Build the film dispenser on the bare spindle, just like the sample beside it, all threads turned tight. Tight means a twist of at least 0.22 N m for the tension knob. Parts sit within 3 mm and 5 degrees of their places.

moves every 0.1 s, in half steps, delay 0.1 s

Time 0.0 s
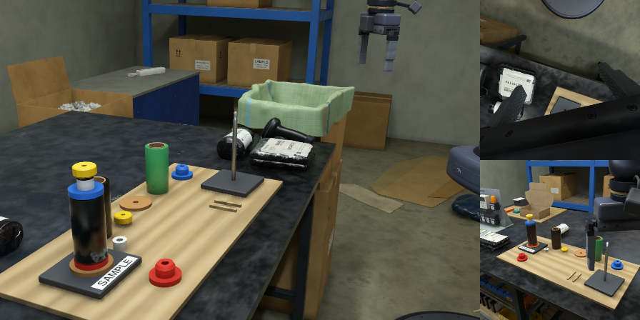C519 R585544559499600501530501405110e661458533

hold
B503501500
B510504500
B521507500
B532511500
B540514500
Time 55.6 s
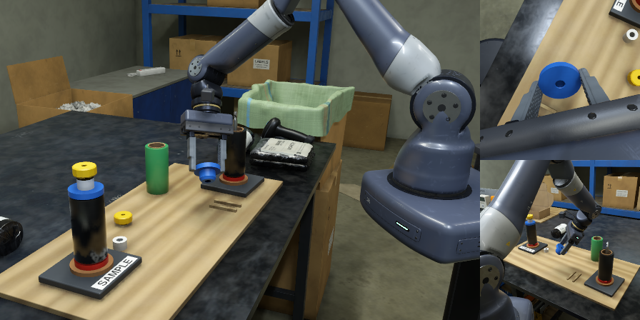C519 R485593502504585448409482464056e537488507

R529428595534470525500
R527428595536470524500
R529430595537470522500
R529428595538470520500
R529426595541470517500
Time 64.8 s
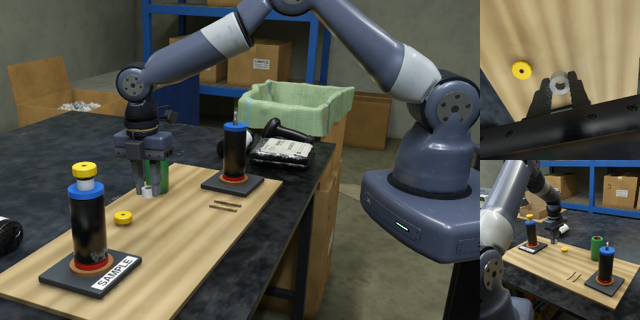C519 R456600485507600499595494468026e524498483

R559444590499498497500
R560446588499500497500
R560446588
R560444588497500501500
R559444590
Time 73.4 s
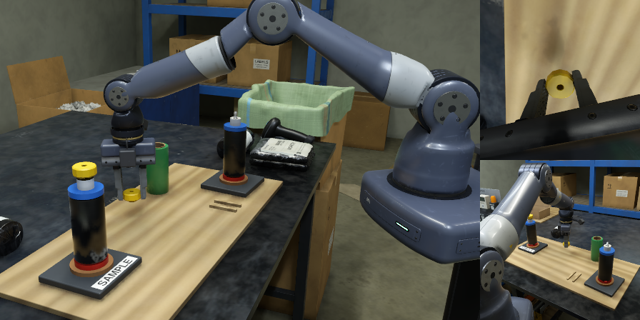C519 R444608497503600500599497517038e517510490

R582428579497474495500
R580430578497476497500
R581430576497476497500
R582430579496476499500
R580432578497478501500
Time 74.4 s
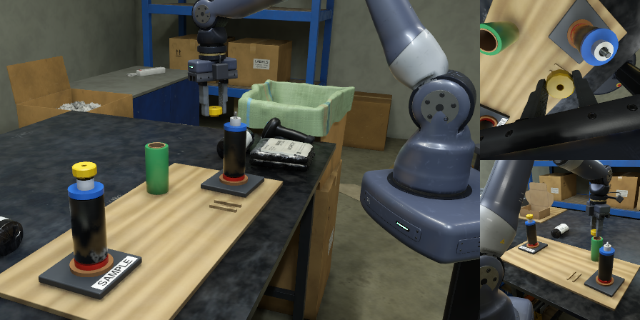C519 R487570540504600498582498557038e552475506

R546484546503488505500
R524516522502494501500
R508520509502498501500
hold
hold
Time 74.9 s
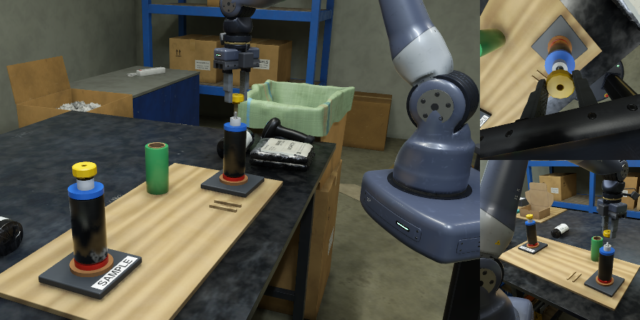C519 R498567551500600500576500565038e560471508

hold
hold
hold
R499500496
hold
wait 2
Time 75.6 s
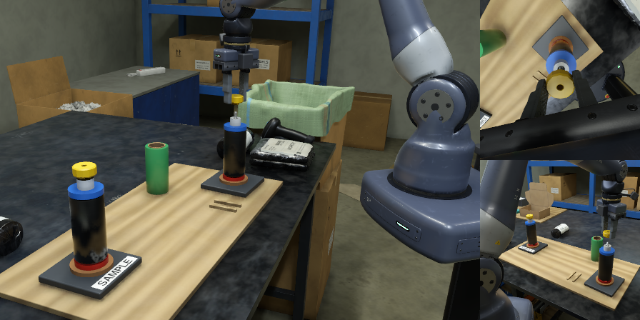C519 R498567551500600500576500565038e560471508

R502502501
R502506501
R503510499
R503510499
R503510499
R500510500
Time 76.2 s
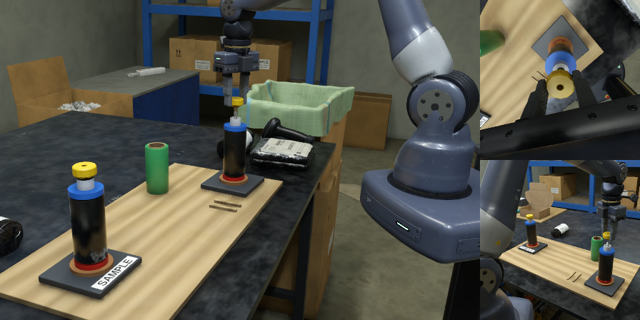C519 R498569551500600500576500565038e559471508

R500510500
R500510500
R503510499
R503510499
R500508500
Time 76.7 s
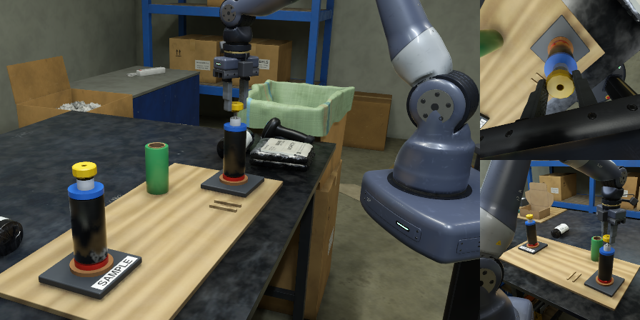C519 R498572551500600500576500565038e558472509

R500510500
R503510499
R503510499
R501510498
R501512498
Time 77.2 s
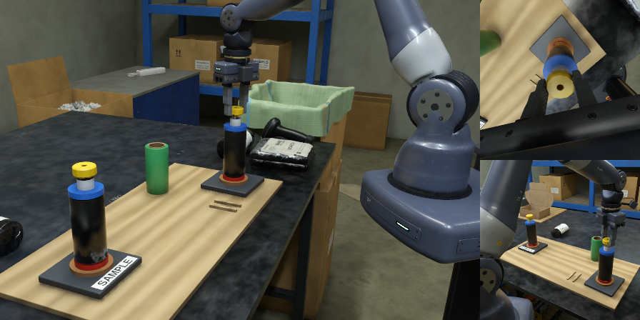C519 R498575551500600500576500565038e557473510

R501498498
hold
R501498498500500500500
hold
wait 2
R501498498500528500500
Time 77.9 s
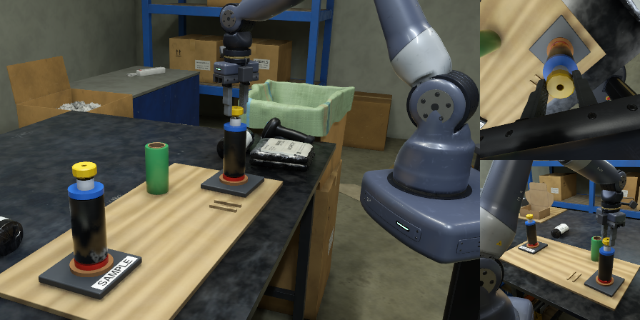C519 R498575551500600500576500565038e557473510

R501498498500558500500
R501498498500582500500
R501498498500596500500
R501500498500604500500
R501500498501606498500
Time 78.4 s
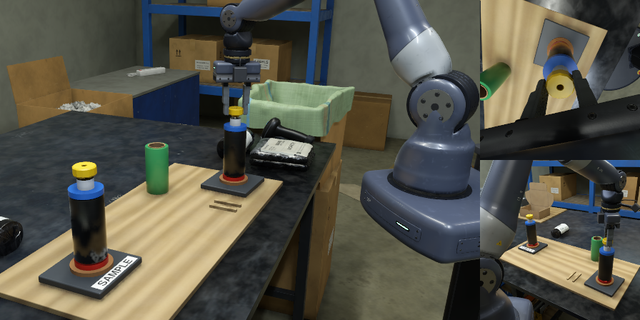C519 R498575551500600500599500513038e558473510

R501500498501606498500
R501500498501604498500
R501500498501606498500
R498500499499606497500
R498500499499604497500
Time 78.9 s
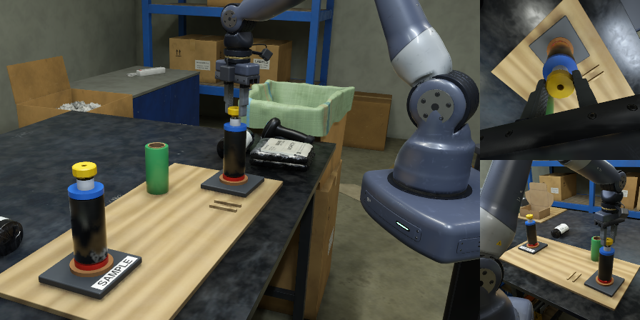C519 R499575551499600500566501425038e558473510

R498500499499604497500
R501500498499606497500
R500500500499604497500
R498500499498604499500
R498500499500606500500
